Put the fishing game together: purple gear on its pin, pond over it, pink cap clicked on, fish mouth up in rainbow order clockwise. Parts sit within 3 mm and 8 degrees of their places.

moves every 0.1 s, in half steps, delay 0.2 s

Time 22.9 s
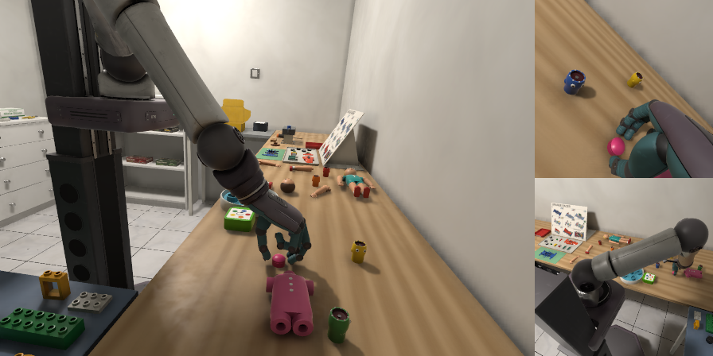C517 R511575366500600500600500504027t515524624i524566626m506566626r490540566l478539559e431453375

Rt500504500i500495500m500495500
Rt500504500i500494500m500495500
Rt500499500i500500499m500494500
Rt500506499i499497499m500498499
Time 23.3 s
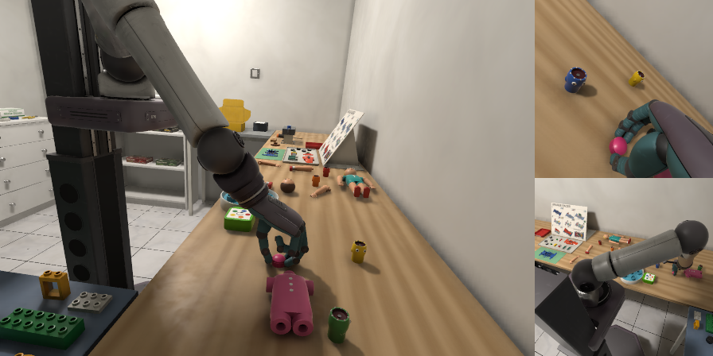C517 R511575366500600500600500504021t515526625i524562626m506561626r490540566l478539559e431454375

R497496503t501512497i499495498m500497497r500500498l501500498
R495480509t501515496i499494498m500497497r500500497
R494462521t501511497r500500497l501500497
R485446550r500500497
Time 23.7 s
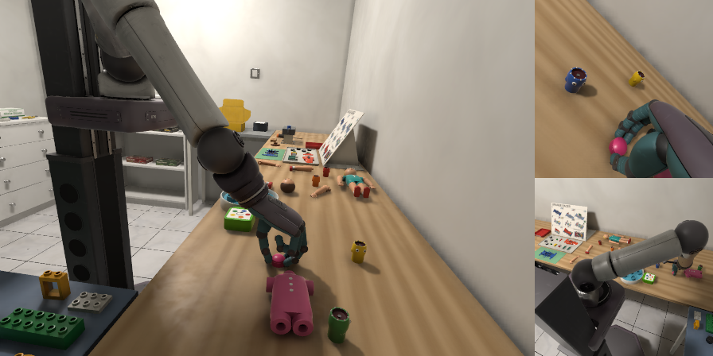C517 R511574366500600500600500504019t515527624i524562625m506561625r490540564l479539558e431453375

R478444581r500500497l500500498
R470450608r500500497l500500498
R466458623t501512497i499493498m500495498r500500497l500501498
R464464629t501514497m500494498r500501497l500501498
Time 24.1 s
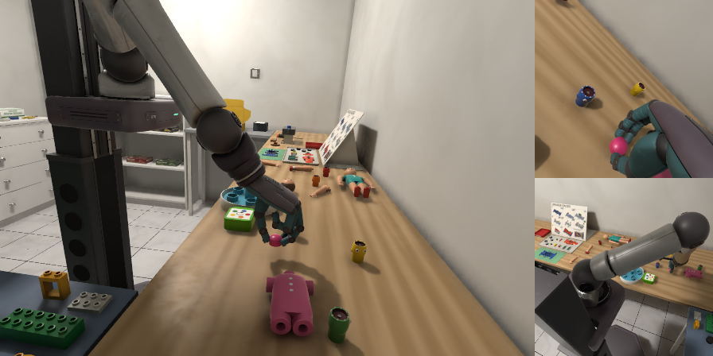C517 R508566377500600500600500504019t515527624i524562625m506561625r490540560l479540555e427444377

R463466633t501514496i499492498l500501498
R463468633l500501498
R463470633r499501499e487488502
R462470631e495494503
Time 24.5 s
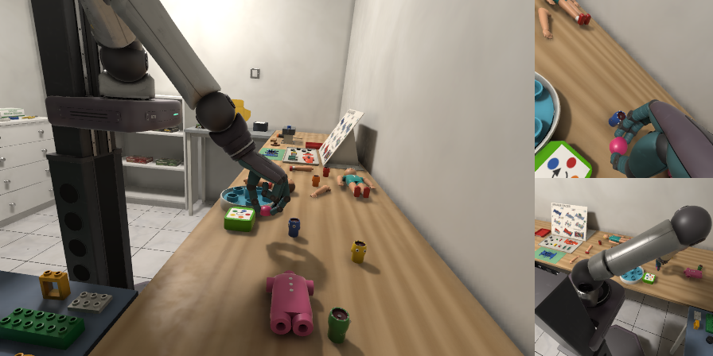C517 R502559402500600500600500504019t515528624i524562625m506561625r490541557l478541552e422439379

R462470631e505496504
R462470629r500501499e519496508
R466472623e528498510
R470476602e530498511
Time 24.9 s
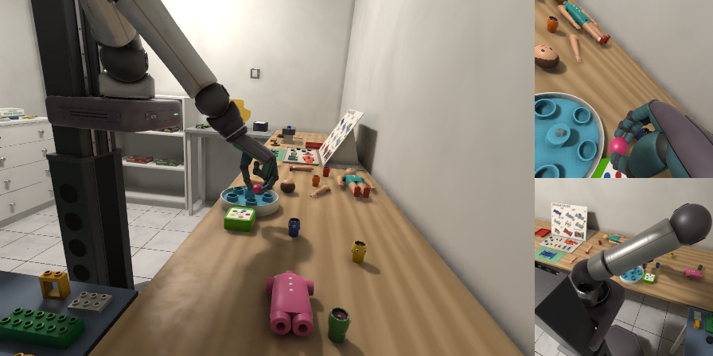C517 R497555421500600500600500504019t515528624i524562625m506561625r490542557l478541551e423438379

R477482579e528498510
R485488545e519498508
Re510500503
hold
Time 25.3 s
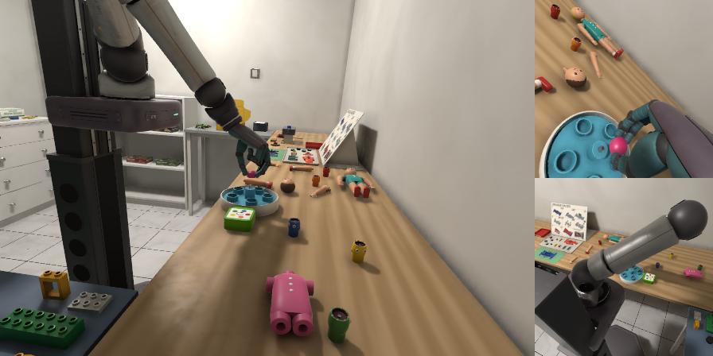C517 R493551436500600500600500504019t515528624i524562625m506561625r490542556l478541551e427438381

hold
hold
R499514502
R499530502t502514497r500501499
R499542502
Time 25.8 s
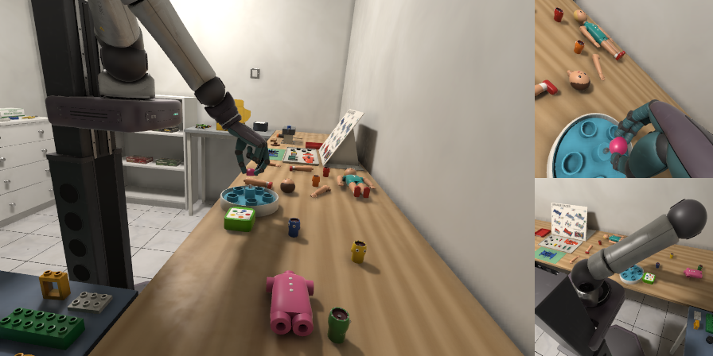C517 R492552437500600500600500504019t515528624i524562625m506561625r490542556l478541551e428438381

R500544500
R500540500e513552479
R498532501e509544484
R498518501e503528488
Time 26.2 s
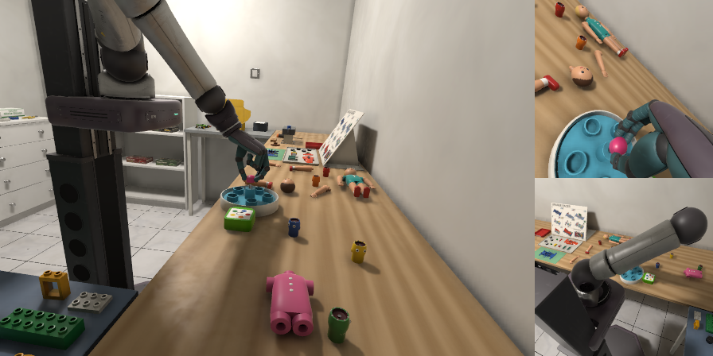C517 R493559437500600500600500504019t515528624i524562625m506561625r490543556l478541551e431447377

hold
hold
hold
R500512500t503518494i498491497m500493497
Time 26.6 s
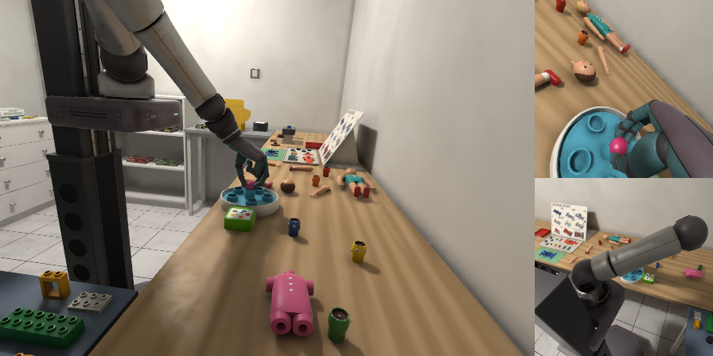C517 R493561437500600500600500504019t515528624i524561625m506561625r490543556l478541551e431450376

R500520500t504528490i497486495m499488495r500500501
R498524499t505533487i497484494m499486494
R498528499t505533487
R498528499t503533486m500486493r500500499
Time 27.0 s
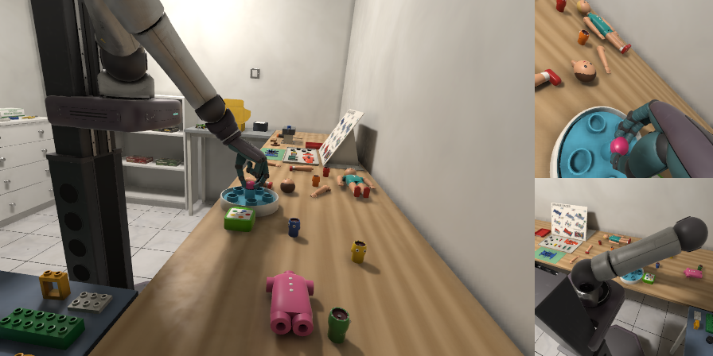C517 R493562437500600500600500504017t515528624i524560625m505560624r490543556l478541551e432452376

R498530499m500487494
hold
R498524499
R498512499
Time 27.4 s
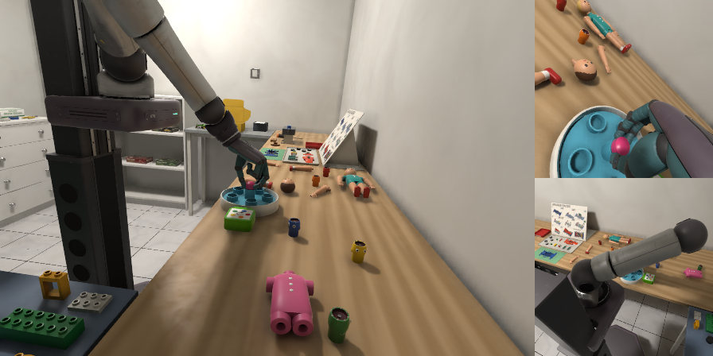C517 R493563437501600500600499504016t516527624i524558624m506559622r490543556l478541551e432453375

R498500499
R498492499e493488502
R498488499e493486502
R498488499e493490502
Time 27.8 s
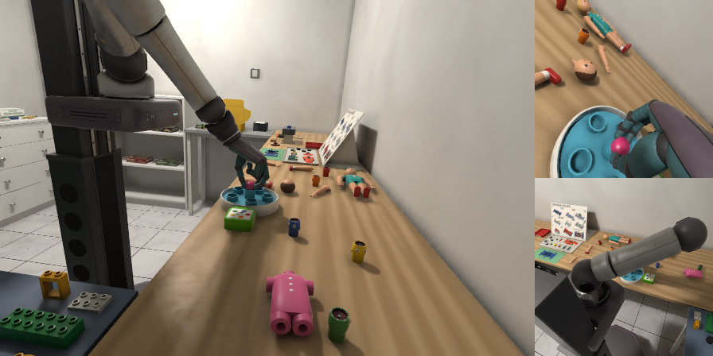C517 R493562437500600500600500504017t516528624i524559625m506560623r490543556l478541551e432451376

hold
Rt503532487m499485493
hold
hold
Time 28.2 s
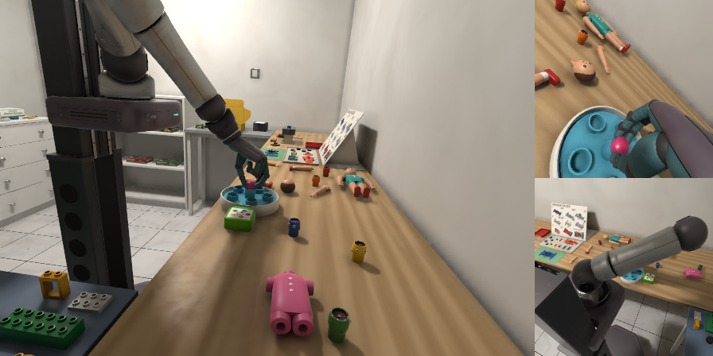C517 R493561437500600500600500504016t516528624i524560625m505560624r490543556l478541551e431451376

R498496501
R498500501
R498506501
R498508501
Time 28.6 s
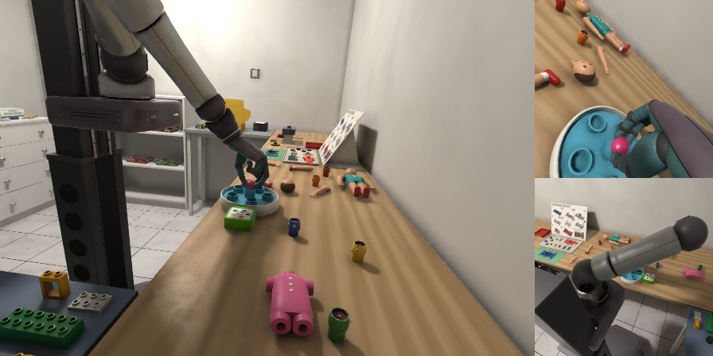C517 R493561437500600500600500504016t516528624i524560625m504560624r490543556l478541551e431450376

hold
hold
hold
hold
Rt501524492i498488496m501489495
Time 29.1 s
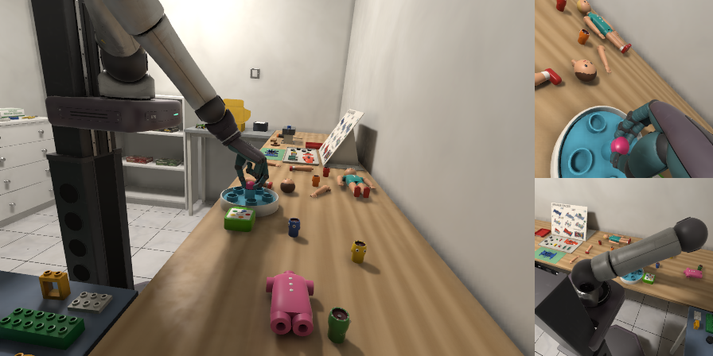C517 R493562437500600500600500504016t516528624i524560625m504559624r490543556l478541551e432452376

R500496500t500509498i499496499m500496499
R499478502t500499500i500501500m500501500
R502458507t500498500i500503500m499503500
R517436526t500496500i500505500m499505500e512428539
R538430549t499488500i500516500m500514501r500500503l500499501e536426556
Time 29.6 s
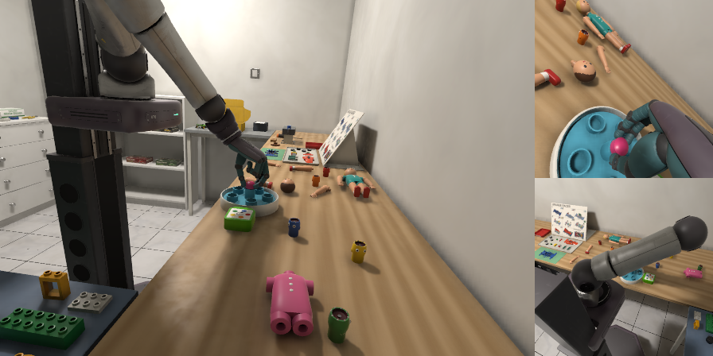C517 R493559437500600500600500504021t516525624i525561625m504561624r490543556l478541551e431448377

R559448576t499491500i499514500m501513501r500499504l501498505e571454563
R575472593t499496500i499509500m502509501r500498507l500499504e598486564
R582494603r500499504l500499503e614516565
R584508606r500501503l500500502e618532568
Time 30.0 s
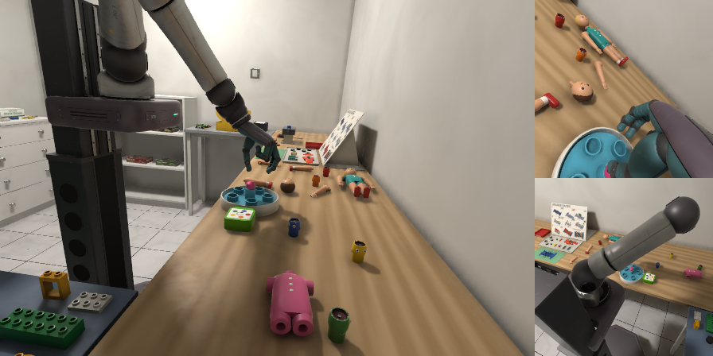C517 R501550447500600500600500504044t515516624i524576625m505575625r490541561l478540555e441439387

R583514608r500500502e613540571
R583516608l501500502e603542574
R584516606r500500502e595544580
R584516606r500500502l500500502e587544582
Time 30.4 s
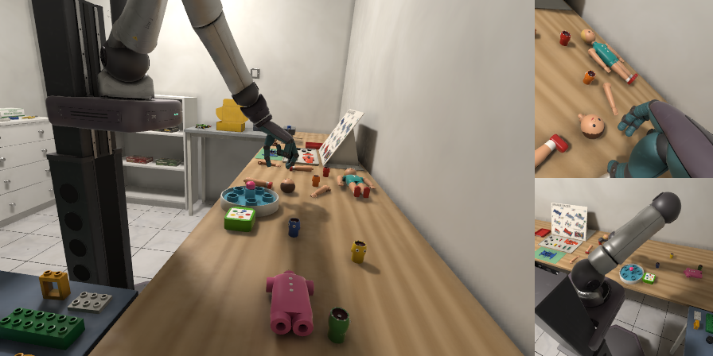C517 R518553467500600500600500504044t515517624i524576625m506576626r490541564l479539558e460445398

R584514606r500499501e579544586
R584514606r500499501e572544590
R584514606e565546592
R584516604e558550592
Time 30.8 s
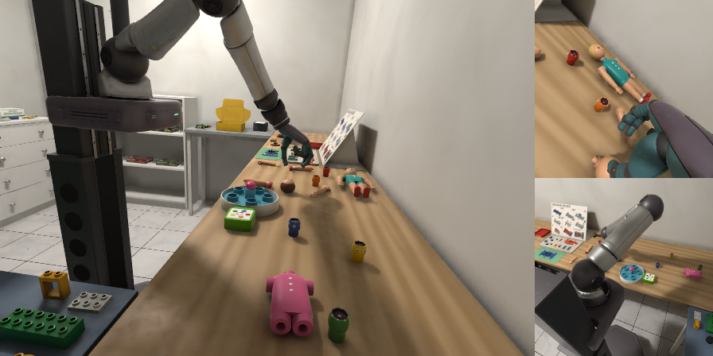C517 R533555485499600500600501504044t515517624i524576625m506576626r490540566l478539559e474452413

R584514604e552552594
R584514604
R582514603
R582514603
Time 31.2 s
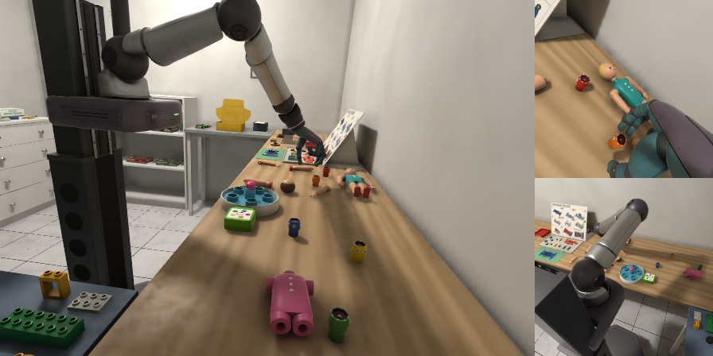C517 R548558503499600500600501504044t515517624i524576625m506576626r490540566l478539559e484460429

R579514600
R577512593
R563510577
R548506558
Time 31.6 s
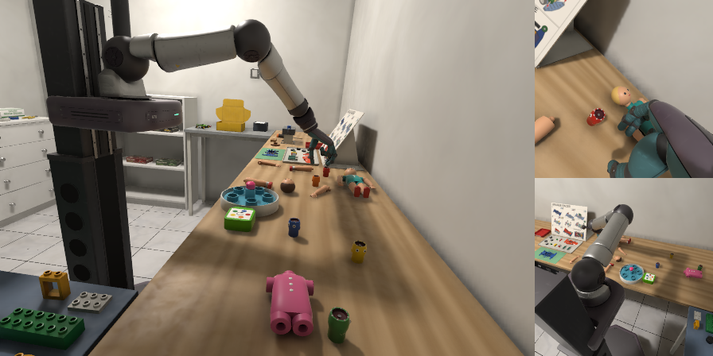C517 R561561520499600500600501504044t515517624i524576625m506576626r490540566l478539559e489470448

R526502533
R511500514
hold
hold
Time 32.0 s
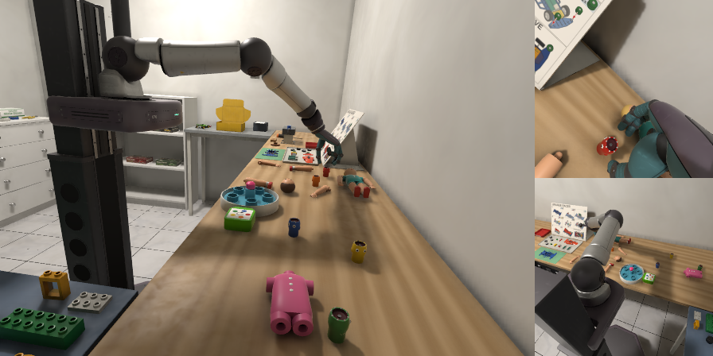C517 R566562526500600500600501504044t515517624i524576625m506576626r490540566l478539559e489475457

hold
R498498499
R498500499t500505500i500495500m500495500
R500516500
R501532502t500505500i500495500m500495500
R501542502t500504500i500495500m500495500
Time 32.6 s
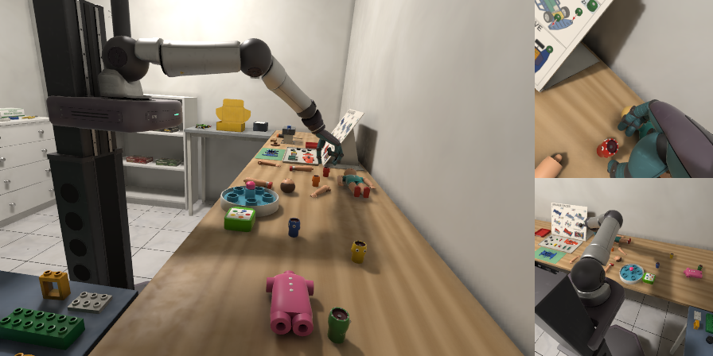C517 R566562526500600500600500504039t515519624i524574625m506573626r490540566l478539559e489476457

R501540502t500504500i500495500m500495500
R500528500t500504500i500495500m500495500
Rt500505500i500495500m500495500
Rt500505500i500495500m500495500
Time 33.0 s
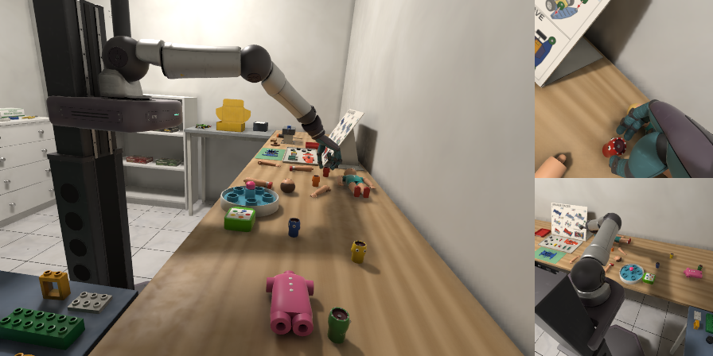C517 R567570527500600500600500504026t515525625i524567625m506566626r490540566l478539559e489481460

Rt499500500i500497500m500499500
Rt500505498i500498499m500498498r500500499
Rt501510498i499497499m500496498r500500497l501500498
Rt501514497i499496499m500495498
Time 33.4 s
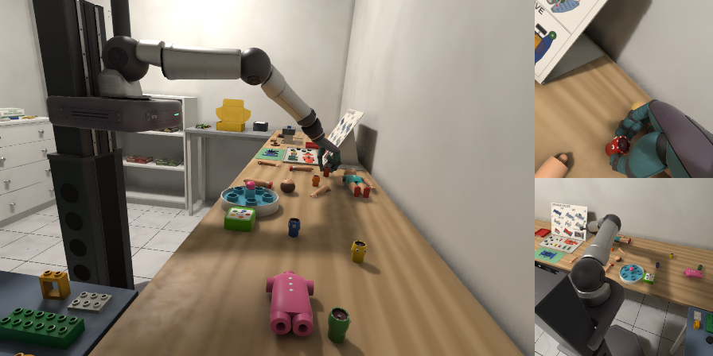C517 R567570527500600500600500504024t515525625i524564626m506564626r490540566l478539559e489481460

R497494497t501512497r500500497l501500497
R495474494t501512497i499493498m500493498r500500497e501490490
R491452489l500500498e500472477
R477430466500508500500t501511497r500500497l500500498e499448454
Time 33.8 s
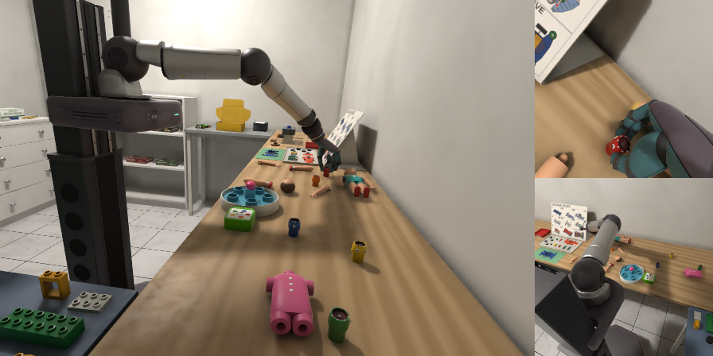C517 R567570527500600500600500504021t515528624i524564626m506564626r491540562l479540556e489481459

R458424438500516500500
R439438409500522500500i499494498r500500497l500501498
R428458391500526500500
R420478381500526500500t501512497r499501498l500501498
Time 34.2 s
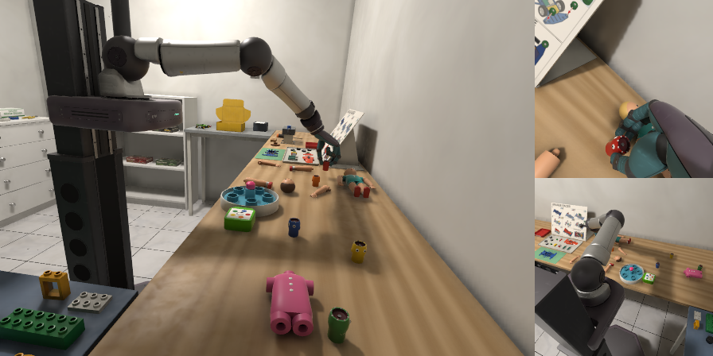C517 R563560521500600500600500498021t515527624i524564625m506563626r491540559l479540554e489470449

R419490378499526502500e473446407
R418494376499526502500e470454410
R418496376499528502500r500501499l500501499e466458411
R418494376500528500500e462456418
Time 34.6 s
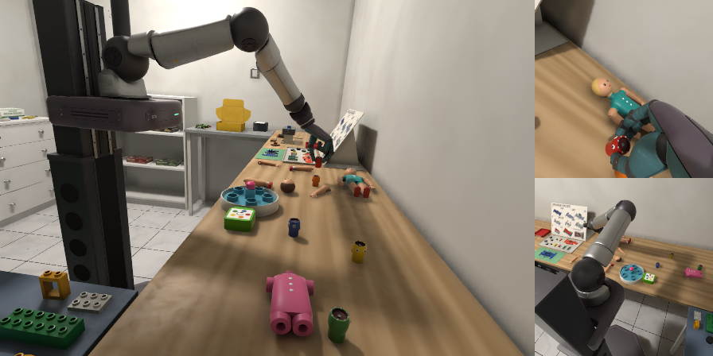C517 R550556502500600500599500484021t515527624i524564625m506563626r490541557l478541552e484459433

R418494376500528500500e457456421
R417494378499528502500r500502499e454460422
R417494378499526502500e449462425
R419494378499526502500e445464425
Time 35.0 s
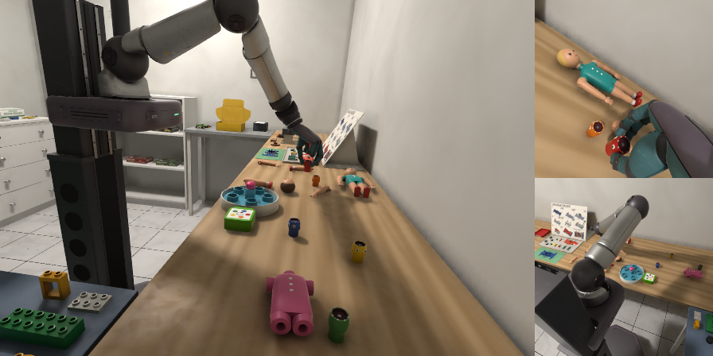C517 R537555481501600500595499468021t515527624i524564625m506563626r490542556l478542551e477451419

R419494378500526500500e440464428
R419496378500528500500e437466431
R419496378499528502500e434466435
R420498381499526502500e431470438
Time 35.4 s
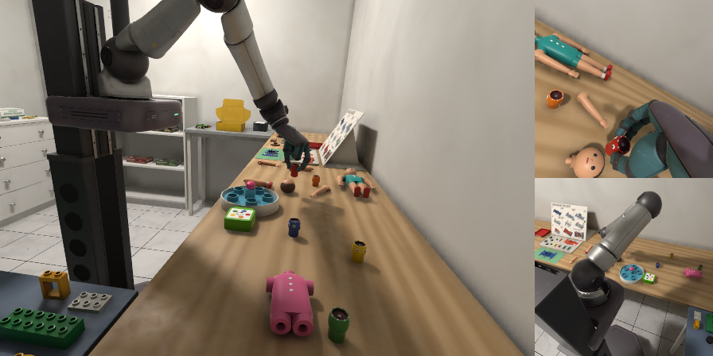C517 R523554460501600500589500454021t515527624i524564625m506563626r490543556l478542551e467445407

R424500388499524502500e433474445
R439508411500520500500e448488456
R454516436500516500500e468500468
R475514465
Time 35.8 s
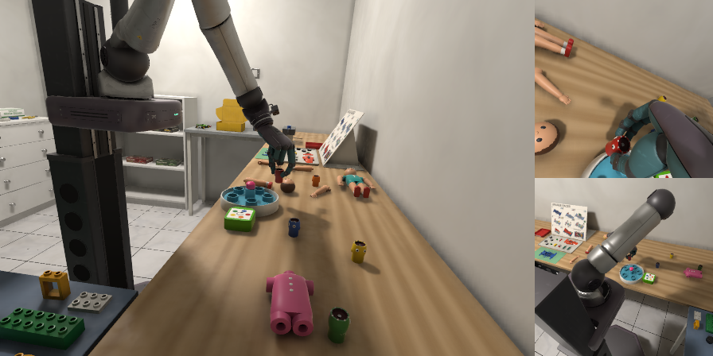C517 R509554439500600500580500439021t515527624i524564625m506563626r490543556l478542551e456441397

R488508484
hold
hold
hold
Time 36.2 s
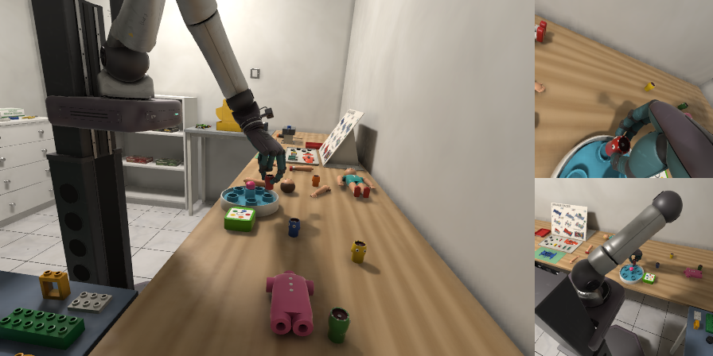C517 R506556434500600500577500436021t515527624i524564625m506563626r490543556l478542551e454441394

R498512501496500501500
R498524501493500502500
R498536501
R500538500
R498534499
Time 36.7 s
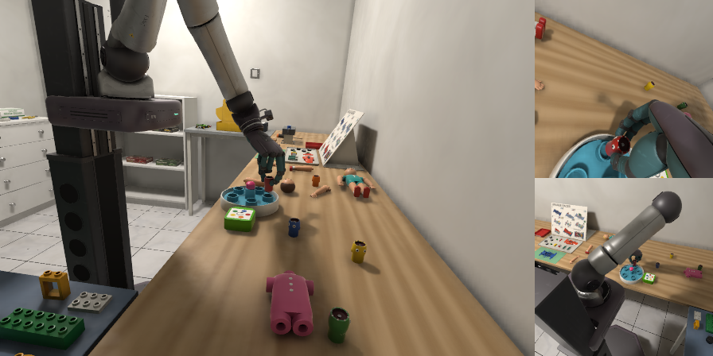C517 R505558434499600498577499436021t515527624i524564625m506563626r490543556l478542551e457444396

R498526501
R497516503
R498506506
hold
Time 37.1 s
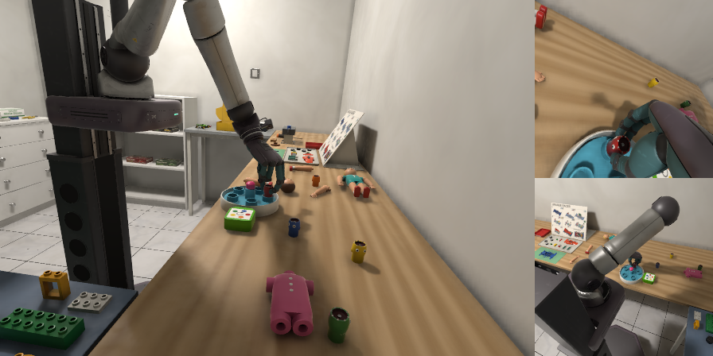C517 R505564434499600497577499436021t515527624i524564625m506563626r490543556l478542551e460448396

hold
hold
hold
R500498500t501506499i500497500m500497499
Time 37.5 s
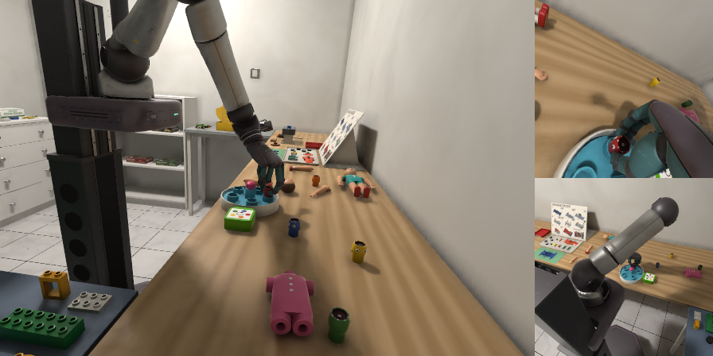C517 R505564435499600497577499436021t515527624i524564625m506563626r490543556l478542551e460448396

R500494500t500501500i500499500m500499500
R503480505t500498500i500502500m500502500e494490500
R509464513t500496500i500504500m500504500e492478506
R527456537500496500500t500490500i500511500m500513500r500499502l500499501e505478520
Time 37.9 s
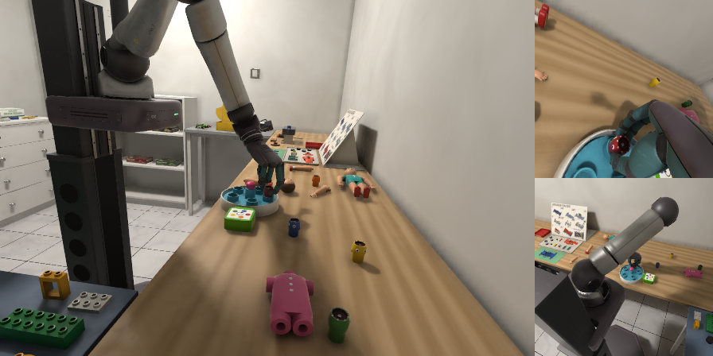C517 R506563435499600497577499436025t515525625i524565626m506565626r490543556l478542551e460448396

R546460564500492500500i500510500m500512500r500496503l500500503e525484536
R566474588502488501500t500495500m500507500r500499505l500499503e546504551
R577486602502484501500r500499503l501498506e557518561
R581498607502482499500r500501505e561530562
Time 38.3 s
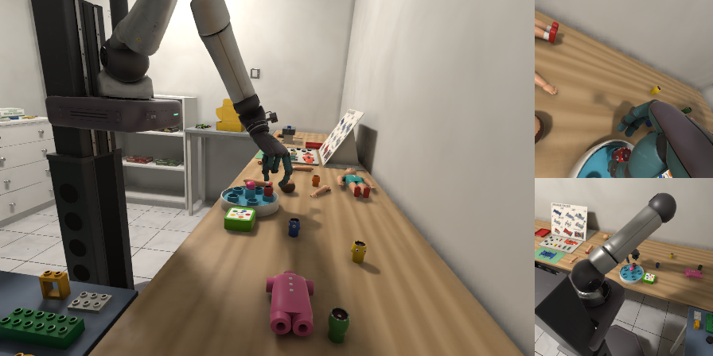C517 R514557446499600498580500440045t515517625i524576626m506577626r490541560l478541554e463445401

R581502609502482499500l500500503e561534568
R579504609502484499500r500501503l500500502e559538569
R581504607502484499500r500500502e554540570
R581504607502482499500e550542571
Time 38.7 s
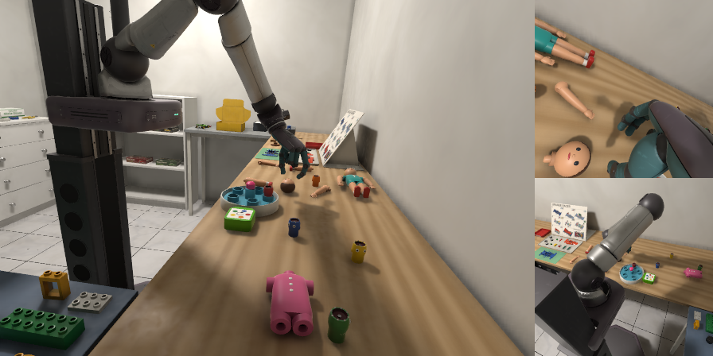C517 R527557462499600498585500447045t515517625i524576626m506577626r490541564l478540559e473450412

R581506607502482499500r500499501e547544574
R578506604502484499500e543544575
R572510596501484498500r500499501e537544573
R559516578501486498500
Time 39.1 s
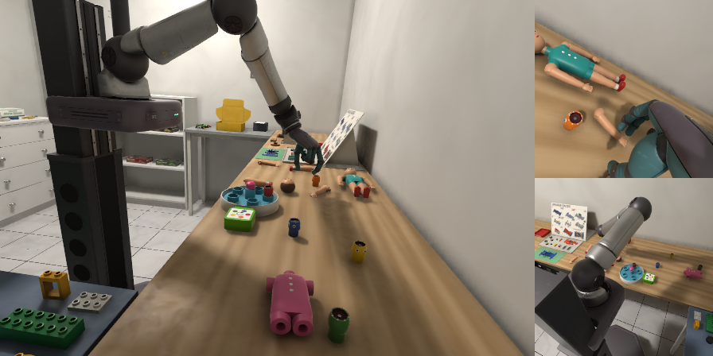C517 R543559483499600500590501457045t515517625i524576626m506577626r490541566l478539559e481458425

R542520556501490498500
R523516530
R507508510502498499500
hold
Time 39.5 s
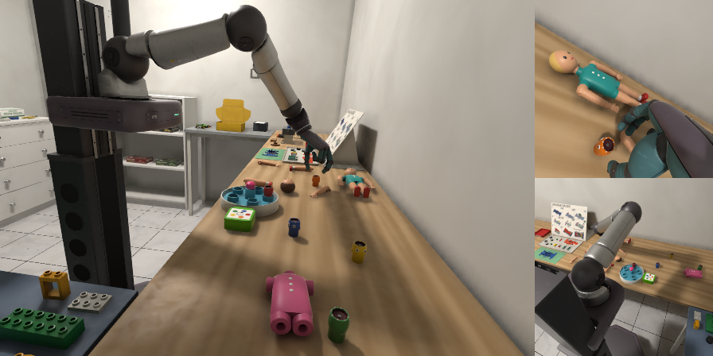C517 R550562492499600499593500462045t515517625i524576626m506577626r490540566l478539559e486464434

R499498498
hold
hold
hold
